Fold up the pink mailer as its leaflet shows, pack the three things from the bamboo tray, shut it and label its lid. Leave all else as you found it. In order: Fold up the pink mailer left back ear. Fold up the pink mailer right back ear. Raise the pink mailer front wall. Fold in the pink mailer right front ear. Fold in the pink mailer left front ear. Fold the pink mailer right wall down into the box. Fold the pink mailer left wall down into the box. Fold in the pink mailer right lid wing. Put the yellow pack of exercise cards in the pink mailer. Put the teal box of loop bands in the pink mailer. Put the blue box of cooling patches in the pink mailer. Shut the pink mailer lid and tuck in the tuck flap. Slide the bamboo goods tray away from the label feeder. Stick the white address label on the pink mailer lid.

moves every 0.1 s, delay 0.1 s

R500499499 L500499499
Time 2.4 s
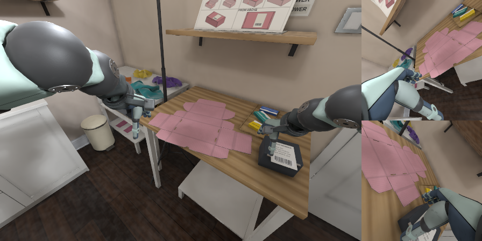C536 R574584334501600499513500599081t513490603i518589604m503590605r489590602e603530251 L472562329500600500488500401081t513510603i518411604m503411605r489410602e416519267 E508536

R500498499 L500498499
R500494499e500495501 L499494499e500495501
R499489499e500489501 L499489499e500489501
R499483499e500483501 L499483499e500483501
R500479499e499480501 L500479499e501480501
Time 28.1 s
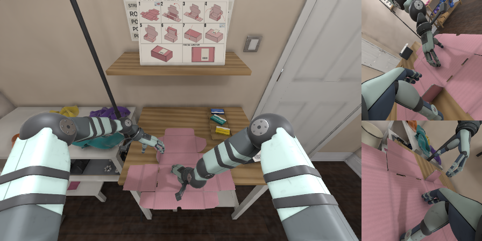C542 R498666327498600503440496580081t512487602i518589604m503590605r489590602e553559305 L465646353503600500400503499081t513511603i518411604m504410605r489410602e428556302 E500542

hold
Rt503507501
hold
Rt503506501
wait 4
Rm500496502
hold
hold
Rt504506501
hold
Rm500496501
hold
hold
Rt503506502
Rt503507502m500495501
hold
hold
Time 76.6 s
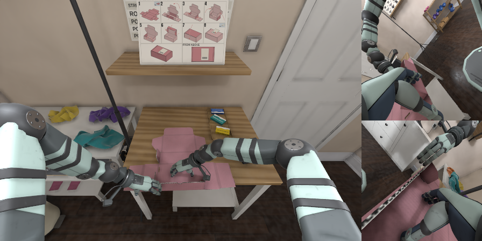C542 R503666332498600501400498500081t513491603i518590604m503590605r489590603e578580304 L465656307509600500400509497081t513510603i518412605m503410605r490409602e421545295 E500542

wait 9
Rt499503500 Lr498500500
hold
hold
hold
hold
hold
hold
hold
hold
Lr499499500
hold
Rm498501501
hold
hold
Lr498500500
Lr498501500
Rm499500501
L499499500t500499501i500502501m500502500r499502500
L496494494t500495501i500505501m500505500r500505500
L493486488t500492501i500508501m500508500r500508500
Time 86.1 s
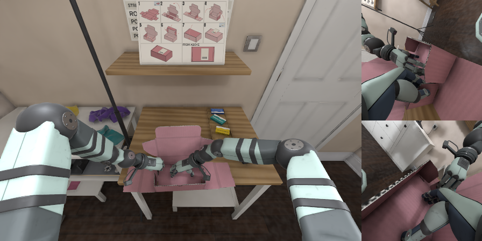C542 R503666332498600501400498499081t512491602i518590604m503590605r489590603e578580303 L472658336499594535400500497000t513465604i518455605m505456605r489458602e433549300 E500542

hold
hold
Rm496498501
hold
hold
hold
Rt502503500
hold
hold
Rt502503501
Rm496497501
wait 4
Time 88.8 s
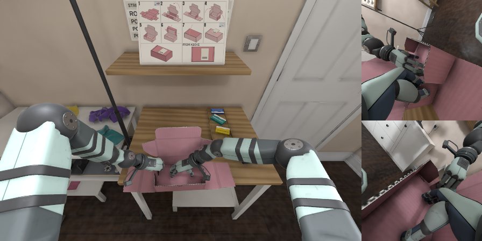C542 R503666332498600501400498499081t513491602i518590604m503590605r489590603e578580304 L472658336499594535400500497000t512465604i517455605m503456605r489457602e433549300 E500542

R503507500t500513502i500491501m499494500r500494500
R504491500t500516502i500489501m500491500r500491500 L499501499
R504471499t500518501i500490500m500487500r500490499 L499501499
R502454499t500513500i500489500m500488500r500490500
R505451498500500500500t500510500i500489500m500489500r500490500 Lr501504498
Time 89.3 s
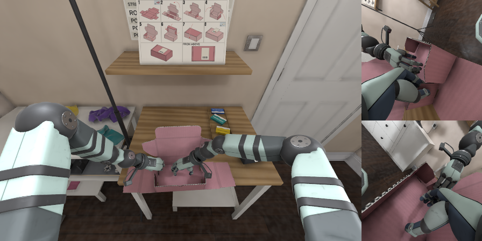C542 R504656331500600500400500501055t513508604i518574605m503578605r489578602e581572301 L472658335499594534400500497000t513465604i517455605m503456605r489458601e433548299 E500542

R516458497t500507500m500489500r500489500e518477490
R529466497t500502500i500495500m500489500r500489500e527483485
R542480496t500501500i500496500m500495500r500495500
R549491495t500501500m500496500r500496500
R552497494t500510499i500494500
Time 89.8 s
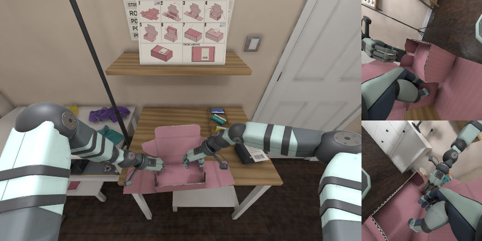C542 R520641330500600500400500501039t513514604i518565605m503565605r489566602e595564293 L472658336499594534400500497000t513465604i517455605m503457605r489458601e433548299 E500542

R552497494t500499500i500499500m500499500
R551498495t500502500i500498500m500499500 Lt505472484r501503499
R551498495t500497500i500502500e525501476
R552498495t500499500e523503476
R548498496500501499500
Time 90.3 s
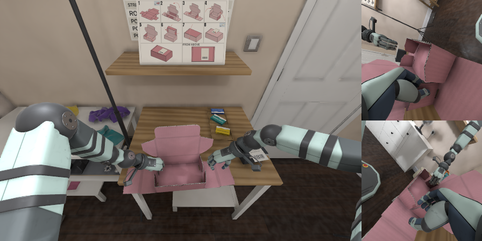C542 R545640328499600500400499500034t513516604i518563605m503564605r489564602e607563282 L472658336499594534400500497000t513465604i517455605m503456605r490458602e433549299 E500542

R530501501499510498500
R510503506498520497500
R499505509497525497500
R498505511497526497500
R498505511497526497500
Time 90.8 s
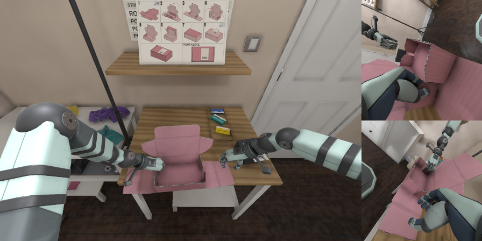C542 R556642330503600497404503528035t513516604i518564605m503564605r489564602e614564275 L472658336499594534400500497000t513465604i517454605m503456605r490458602e433549299 E500542

R498505511497526497500
R497505511497526497500 Lt505473485i500518491
R497505511498526497500
R497505512498526497500
R497505513497526498500e490503513
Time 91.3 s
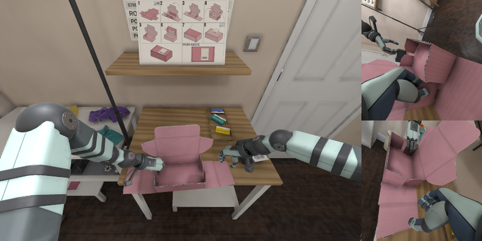C542 R555645337505599489431511572035t513516604i518564605m503564605r489564602e611565278 L472658336499594534400500497000t513465604i516454605m503456605r490458602e433549299 E500542

R496505513497526498500e488503515
R497506513497526497500e485500517
R497506514498526497500e481499520
R496506515497526497500e479501521
R496506514497526497500e476501522
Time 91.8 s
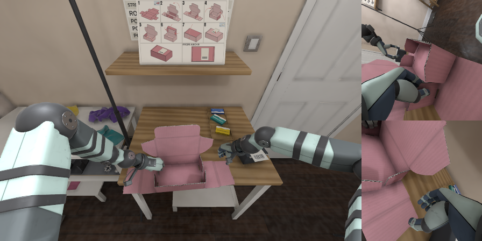C542 R554648344503598483468517593035t513516604i518564605m503564605r489564602e606565284 L472658336499594534400500497000t513465604i516454605m503456605r490458602e433548299 E500542

R497510512497524497500
R498521512499515498500
R499532512500506499500 Lt504473486m501509496
R500533508
R500528502
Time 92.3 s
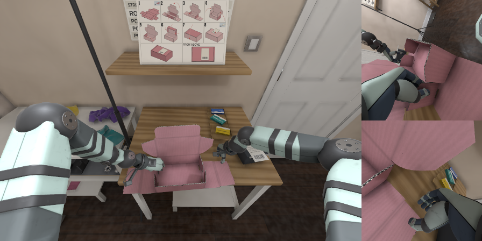C542 R553660350501598479495521598035t513516604i518564605m503564605r489564602e594571294 L472658335499594534400500497000t512465604i516455605m502457605r490458602e433548299 E500542

R500516493
R500506487
R500501485 L498502499500501500500
R500500487 L498502499500502500500
R499500489 L498502499500502500500
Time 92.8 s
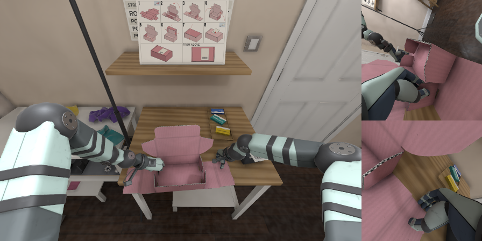C542 R553665346501598480495520598036t513516604i518564605m503564605r489564602e596573294 L472658336499594535400500498000t512465604i516455605m501457605r490458602e433549299 E500542

R499500490 L499502499499502500500
R499500493 Li500518491r500502499
hold
Ri499499500 L499502499500500500500
Rm500500501
R500498499
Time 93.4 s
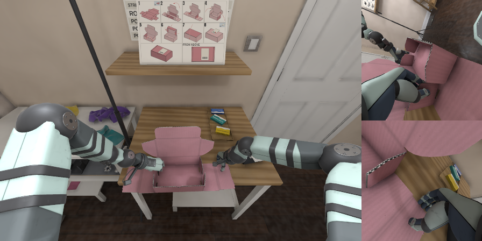C542 R553665343501598480495520598036t513516604i517564605m503564605r489564602e597572293 L472658336500594535400500500000t513465604i518455605m501457605r489458602e433549300 E500542

R501490500i500499500
R502481501e503493497
R502476502e504491496
R503477500500499501500e506490494 Lt503473485i499517491m503509495r500501500
R506484489505493503500e521497482
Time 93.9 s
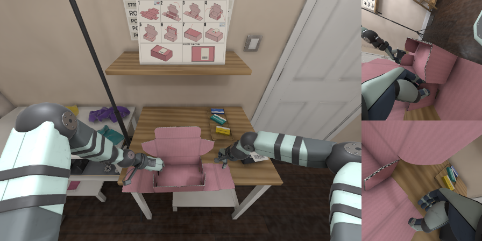C542 R554657344501598480495520598035t513516604i517563605m503564606r489564602e599570291 L472658336500594535400500500000t513465604i518455605m501457605r489458602e433549299 E500542

R509493476509486506500
R511498469511483508500
R512499469512482508500
R511499470512482508500 Lt502473486i500518491m499510494r501502499
R511499470512481508500
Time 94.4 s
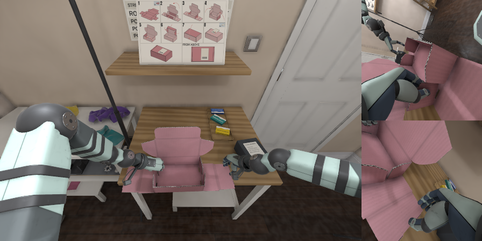C542 R558655332493600495468502595035t513516604i517563605m503564606r489564602e616572273 L471658336500594535400500500000t513465604i517455605m505457605r489458602e433549300 E500542

R511500471512481508500
R511500472513482508500
R512500473513482508500
R512501474512481507500
R513505478512481507500
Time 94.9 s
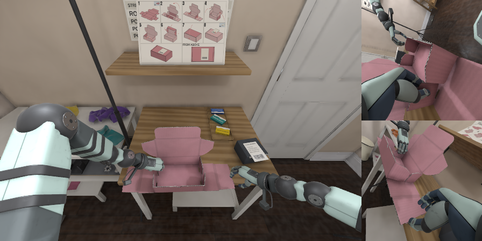C542 R564655318477596512441476577035t513516604i517563605m503564606r489564602e627579247 L471658336500594535400500500000t513465604i517455605m506457605r490458602e433549300 E500542

R515510483512482508500
R519518489512482508500
R521524496512482508500
R520530501511483507500
R515534503509485506500 Lt503472486m499511494
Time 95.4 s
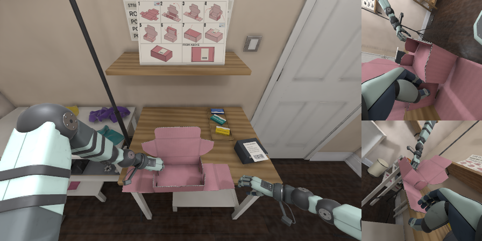C542 R574665313456587522425451544035t513516604i517563605m503564606r489564602e626583248 L471658336500594535400500500000t513465604i517455605m506457605r490458602e433549300 E500542

R504539502505490503500
R495540502502496501500
R493526501 Lm503507496
hold
hold
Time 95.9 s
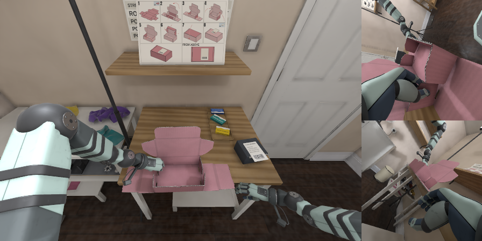C542 R574680314451585521423447534035t513516604i517563605m503564606r490564602e620594261 L471658336500594535400500500000t512465604i516455605m502457605r490458602e433549300 E500542

Li500518491m501509495
R498499501r499501500
R489501501e499503501
R479502500
R476497500
R480489500r499502500
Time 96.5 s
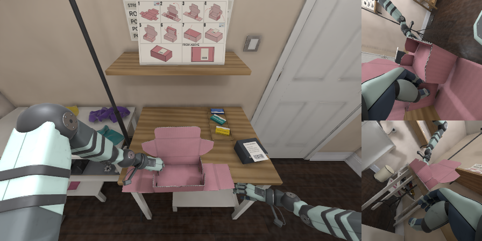C542 R570680314451585522423447535035t513516604i517563605m503564606r490563602e620595262 L471658336500594535400500500000t512465604i517455605m503457605r490458602e433549300 E500542

R486480501m500501499 Lt501473485m501507496r500502499
R490471501m500502499r499503500
R490462501500500499500m500503499
R488457500499500497500m500504500 Li499520490m501504498r500501500
R484455499498500496500r501500500
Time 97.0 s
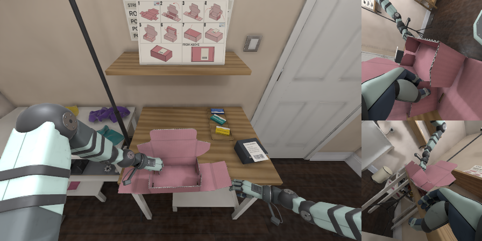C542 R564670314452585522423447535035t513515604i517563605m503562605r489565602e623587258 L471658336499594535400499499000t515465604i517453605m503459604r490461600e433549300 E500542

R480456498497499494500r501499500
R474459498497499493500m501502501
R470463498497500493500 Lt499474486i498519491m500506497r500501500
R465467498496500493500
R462472499496500492500e497491517
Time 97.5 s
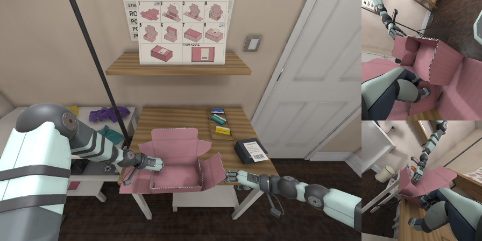C542 R552647314462591518418458538036t513515604i517563605m504565605r490565602e626578249 L471658336500594535400500500000t515465604i518453606m503459604r490462601e433549300 E500542

R458477499496499491500e493489529
R463484498496499492500m499500500e490487532 Lt498474486m502504497r501501500
R493495499499500498500
R528506500502500503500i500501500m499499500
R547515500503497507500 Lt497474486i498520490m500506497r500501499
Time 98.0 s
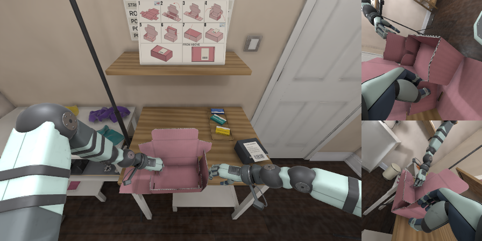C542 R539639313472595513413469539036t513515604i517563605m503565606r490565602e625574257 L472658336500594534400500500000t515464604i518453606m503458604r490463601e433549299 E500542

R549521501503493507500
R542526503502490506500
R536527503502487506500
R529527503502485505500
R523525502501485504500 Li499521489
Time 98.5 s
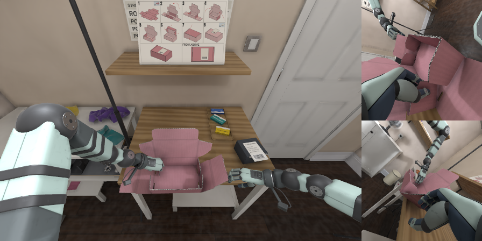C542 R561650314459590512413457526036t513515604i517564605m503564605r490565602e626578251 L471658336500594534400500500000t514464604i517453606m502458604r490462601e433549300 E500542

R513515501501490502500
R504505500
Lt497475486m502505497
R499499499500500500500
hold
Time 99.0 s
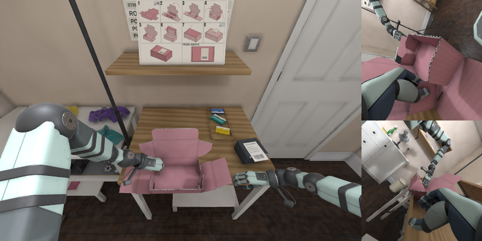C542 R567657315454588507413453512036t513515604i517564605m503564605r490565602e623579259 L471658336500594534400500500000t514464604i517453605m502458604r490462601e433549300 E500542

hold
R496500509500496499500
R493500517500491499500
R491500522500489499500
R490499520499490498500 Lt496475487m500506497r500502499
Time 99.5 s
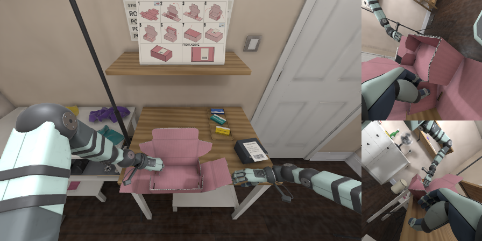C542 R566657319454589504412454507036t513515604i517564605m503564605r490565602e621579265 L471658336500594535400500500000t514465604i517453605m504458605r490462601e433549300 E500542

R482488512500494497500
R472477504500498495500
R466470499500500493500
R465470498500500491500
R464473499500500490500m501500499e493481507
